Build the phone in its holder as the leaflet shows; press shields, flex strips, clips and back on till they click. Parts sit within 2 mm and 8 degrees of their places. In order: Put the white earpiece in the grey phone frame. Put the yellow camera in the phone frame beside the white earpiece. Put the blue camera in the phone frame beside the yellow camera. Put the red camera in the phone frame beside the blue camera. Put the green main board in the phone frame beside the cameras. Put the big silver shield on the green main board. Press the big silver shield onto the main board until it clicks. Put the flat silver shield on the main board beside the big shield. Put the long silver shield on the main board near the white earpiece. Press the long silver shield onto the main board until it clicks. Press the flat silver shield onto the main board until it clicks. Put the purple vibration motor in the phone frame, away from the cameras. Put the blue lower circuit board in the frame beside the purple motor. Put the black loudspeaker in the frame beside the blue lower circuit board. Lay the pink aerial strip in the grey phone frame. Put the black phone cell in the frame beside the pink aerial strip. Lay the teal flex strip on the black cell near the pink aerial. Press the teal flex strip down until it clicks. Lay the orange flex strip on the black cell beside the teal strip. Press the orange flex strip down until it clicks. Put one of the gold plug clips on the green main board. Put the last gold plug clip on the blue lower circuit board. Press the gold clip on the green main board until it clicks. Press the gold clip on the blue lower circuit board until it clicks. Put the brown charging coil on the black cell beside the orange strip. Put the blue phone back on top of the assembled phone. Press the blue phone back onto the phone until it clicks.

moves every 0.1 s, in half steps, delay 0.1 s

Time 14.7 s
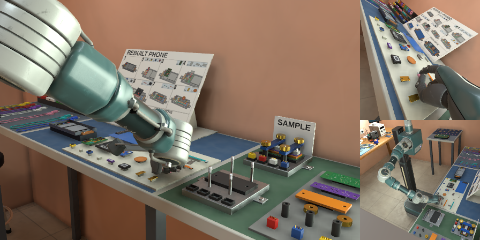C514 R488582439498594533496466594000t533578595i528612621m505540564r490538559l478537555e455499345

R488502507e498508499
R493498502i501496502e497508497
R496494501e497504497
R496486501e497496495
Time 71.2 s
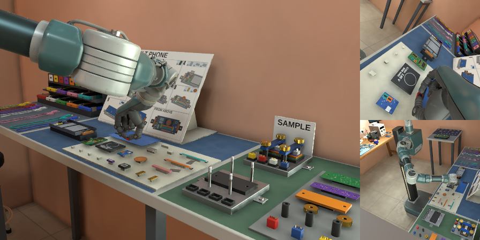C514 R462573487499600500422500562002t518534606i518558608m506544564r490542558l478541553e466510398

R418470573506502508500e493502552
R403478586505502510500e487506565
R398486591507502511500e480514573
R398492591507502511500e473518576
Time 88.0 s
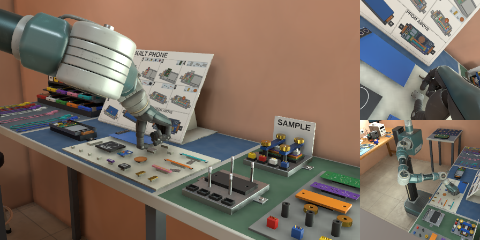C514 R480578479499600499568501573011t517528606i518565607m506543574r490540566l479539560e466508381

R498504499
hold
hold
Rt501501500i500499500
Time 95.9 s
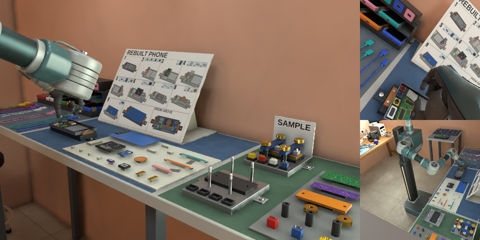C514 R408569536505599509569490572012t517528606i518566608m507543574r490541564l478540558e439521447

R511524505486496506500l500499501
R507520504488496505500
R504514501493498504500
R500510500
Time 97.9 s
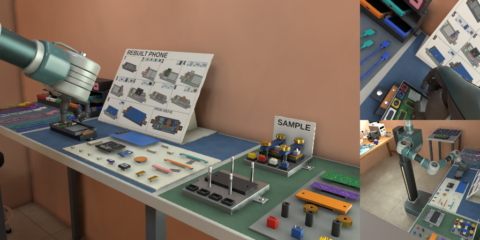C514 R411575537500600499568501574016t517525606i517568608m507543574r490541566l478539560e438522448

R490486497
R489488497
R489492497
R490496497
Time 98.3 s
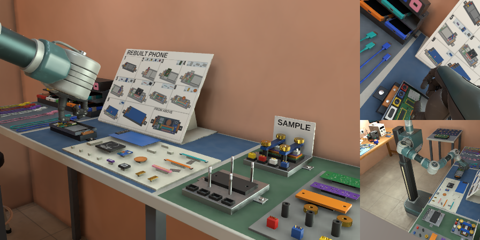C514 R410573537500600499568501574016t517525606i517568608m507543574r490541566l478539560e438521448

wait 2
R498500499
R498500501
R493504508501500498500
R489506516
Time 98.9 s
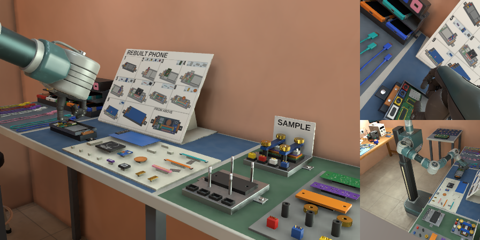C514 R409573537500600499568501574016t517525606i517568608m507543574r490541566l478539560e438521448

R489508517
R490506514
R494508507e494496507
R498508501
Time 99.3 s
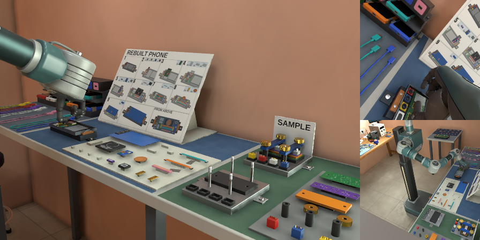C514 R407574540500600499568500574016t517525606i517568608m507543574r490541566l478539560e434521451

R500506500
hold
hold
R500500500
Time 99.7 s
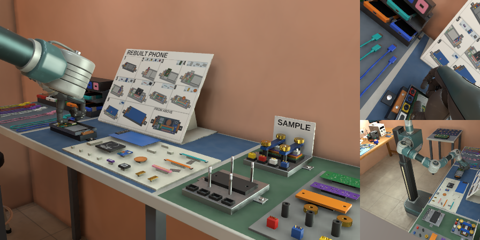C514 R407576540500600499568500574016t517525606i517568608m507543574r490541566l478539560e434521451

hold
hold
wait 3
R498498501
R498496499
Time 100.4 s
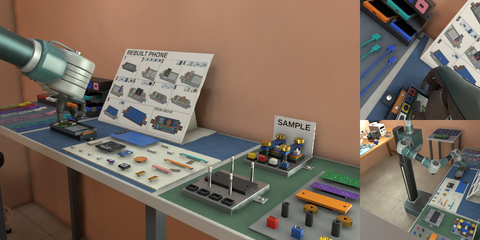C514 R407576541500600499568500574016t517525606i517568608m507543574r490541566l478539560e434521451

R499492498
R500488492
R504484487
R508488481
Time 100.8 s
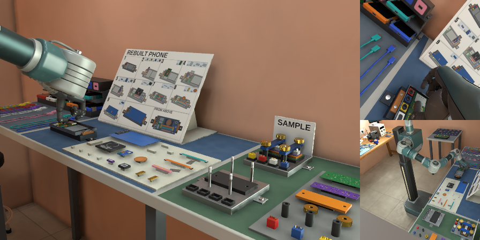C514 R407574540500600500568500574016t517525606i517568608m507543574r490541566l478539560e435521451

R508492481
R502496486
R500498494500502500500
R498500499
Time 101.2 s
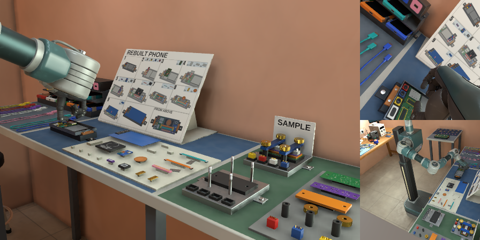C514 R409572537500600500568500574016t517525606i517568608m507543574r490541566l478539560e438521448

hold
Rt500503500i500497500
R498500499t501505500i501495500
hold
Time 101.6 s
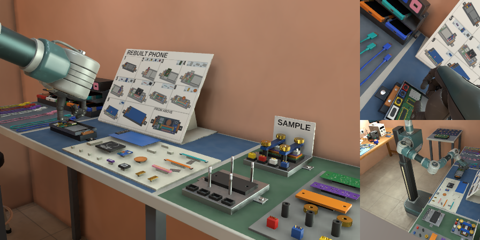C514 R409573537500600500568500573014t517527606i517567608m507543574r490541566l478539560e437521449

R498502501500498500500i501495500
R497502503t500502500i500495500
R497502503i500495500
R497502503t500502500i500495500
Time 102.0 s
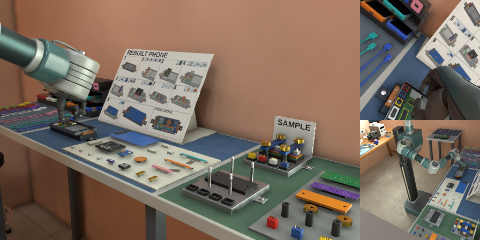C514 R409573537500600500568500574006t518531607i518561608m507543574r490541566l478539560e437521449

R498502501500498500500t500503500i501495500
R498502501t500504500i501495500
Rt500504500i501495500
Rt500504500i500495500
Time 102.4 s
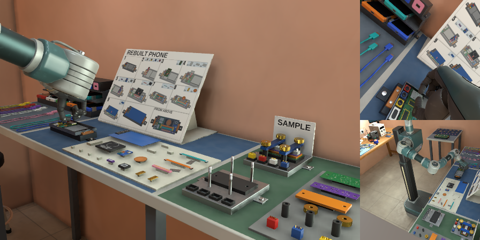C514 R409574538500600499567500574000t517534607i519555608m507543574r490541566l478539560e437521449

R498506499i500497500
R498512499t500503500
R499518498t500504500
R499518496t500505500
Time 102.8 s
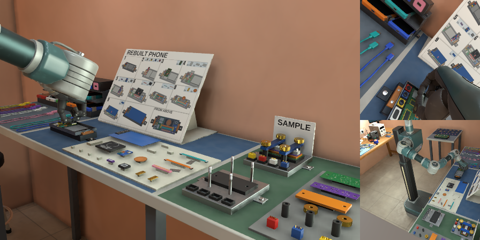C514 R409575538500600500567500574000t517538607i519551608m507543574r490541566l478539560e437522449

R499524496
R500530494t500501498i500497499
R500530494498500499500t501504497i501495498m500500497r500500498l501501498
Rt501506496i501493497r500500497
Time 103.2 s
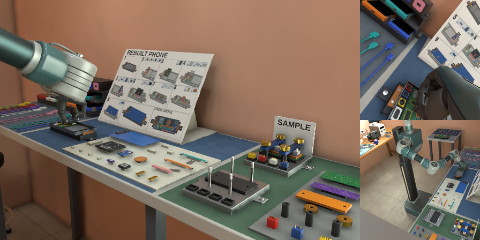C514 R409576538500600502567499574000t517540605i519551606m507543574r490541565l478539560e436523448

R497520495m500500497l501501497
R497510497m500500497r500500497
R497502497m500500497r500500497l501500498e501492504
R496496499m500500497l500500498
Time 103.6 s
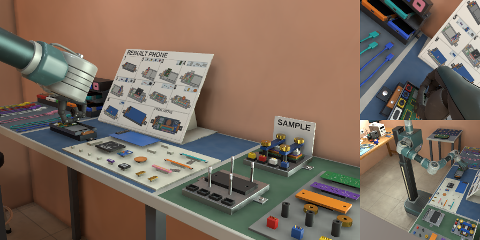C514 R409576538501600501567499574000t517540605i520550606m507544569r490541562l479540556e436523448

R496490499m500500497r500500497l500500498
R496486499m500500497l500500498
R497488497i501494497m500500497r500501497l500501498
Rm500500497l500501498
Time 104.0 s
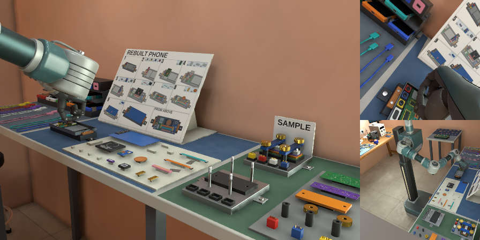C514 R408574538500600500567500574000t517540605i520550607m507544566r490541559l479540554e437521449

R498498499m500501498r500501498l500501498
Rt501508497r500501498
R498500499m500501499l500501499
R498506499t501506498i501495498m500501498l500501499
R498514499t500501499i500499499m500501499r499501499
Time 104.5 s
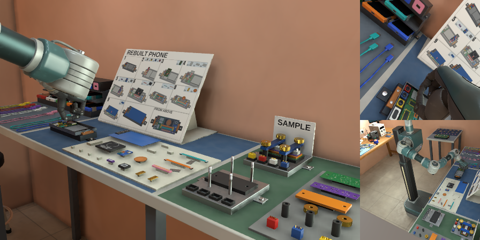C514 R408574538500600500567500574000t517540606i519550607m507545563r490542556l478541551e437521449

R499518498m500500502r499500501l501499501
R499518496i500500499m500499504r500500503l501499502
R500522494t501503498i501498499m500499505r500499504l501499503
R500528494t501506497i501495498m499499502r500500502
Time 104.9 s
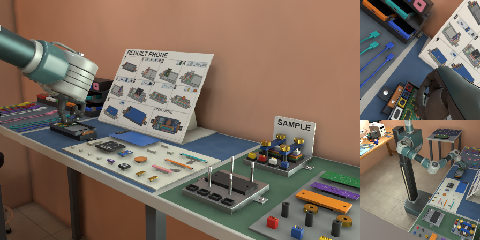C514 R408576538500600501567499574000t517539606i519550606m507545564r490542557l478541552e436522449

R500536492t501508497i501494498m500500499r500500499l500500499
R500542492r500501498
Ri501493498m500501498r500501498
R498542493m500501498r500501498l500501499
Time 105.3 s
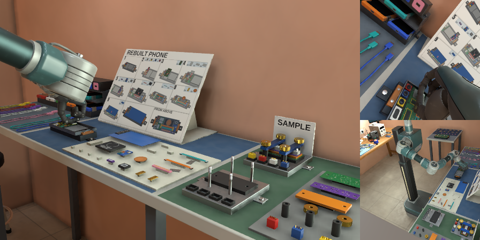C514 R409576538501600503567497574000t518540604i521550605m507544565r490542558l478541552e437523448

Rl500501499
hold
hold
R501550490
R502556488
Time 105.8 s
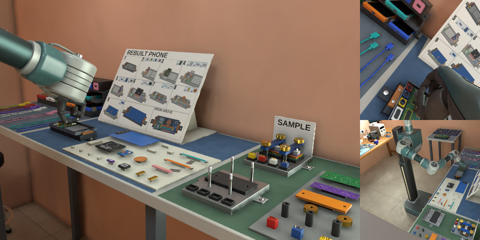C514 R408576538501600503567497575000t517540604i520550605m507545563r490543556l478542551e436523448

Ri501494499
hold
R502556488
hold
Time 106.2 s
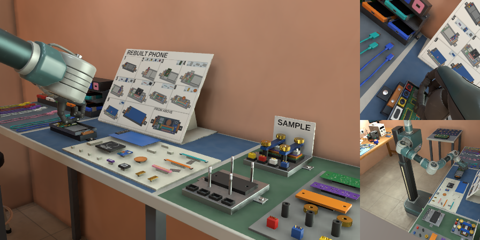C514 R409576538501600504567496574000t518540604i520550605m507545563r490543556l478542551e436523448

hold
R498538493
R497520497e498496506
R496508499
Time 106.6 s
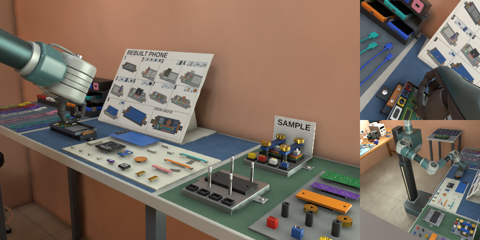C514 R409576538501600503567497574000t518540604i521550605m507545563r490543556l478542551e436523448

R496496501
R496490501t501508497i500494497
R496486501
R497488497
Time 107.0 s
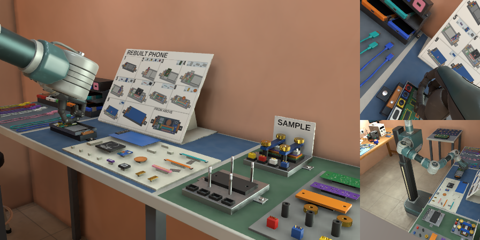C514 R409575538500600500567500574000t517540606i521550607m507545563r490543556l478542551e437521449

R497494497
hold
hold
hold
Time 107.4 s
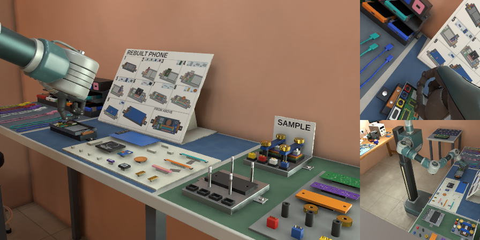C514 R408573538500600500567500574000t517541606i522550607m507545563r490543556l478542551e437521449

Rt501505497i498496497m500500498r500501499l500500499
Rt500501499i497500500m500500499
Rt500500499i498500499m500499502r500499501l501499501
Rm500499504r500498503l501499503
Ri501499499m500499504r500498504
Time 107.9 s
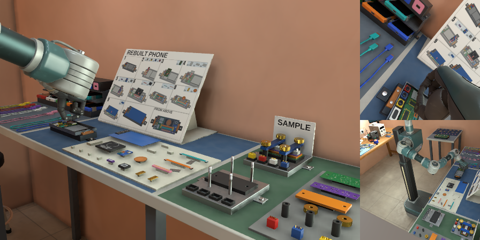C514 R408573538500600500567500574000t517540606i519551607m507545563r490543556l478542551e437521449

R499498498m500500503l501499503
R500488492
R503478489r500500501
R502482492m500500501
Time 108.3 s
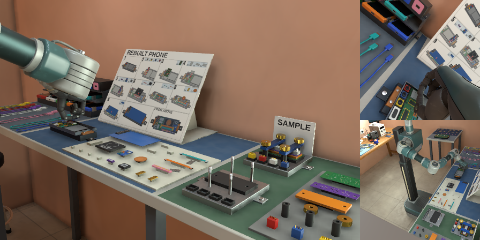C514 R409573537500600500567500574000t517539606i520551607m507544567r490541560l479540554e438521449

hold
hold
Ri500498500
R499500498498498499500
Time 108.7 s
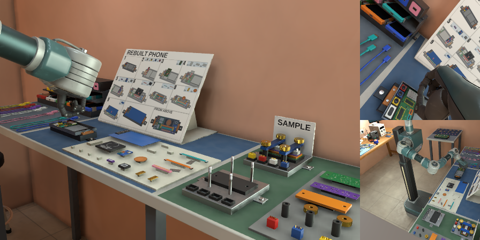C514 R409570536500600500567500574000t517539606i520551607m507544568r490541560l479540555e439520448

R498500499498488499500
R498498501500476500500t501502499
R498500499500468500500
R498500499500464500500
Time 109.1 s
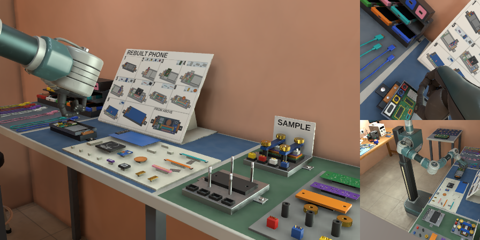C514 R409570537500600499558500582000t517539606i520551608m507544568r490541560l479540555e440519447

R498500501502464501500
R497500503502464501500e521486485
R498502501500464500500
R498500501500464500500
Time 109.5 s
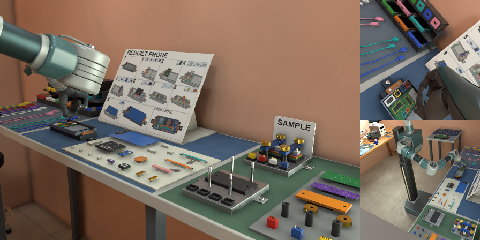C514 R409570537501600500534500594000t517539606i520551608m507544568r490541560l479540555e444517444

R498502501500464500500
R498502501500464500500
R498502501500464500500
R498502501500462500500
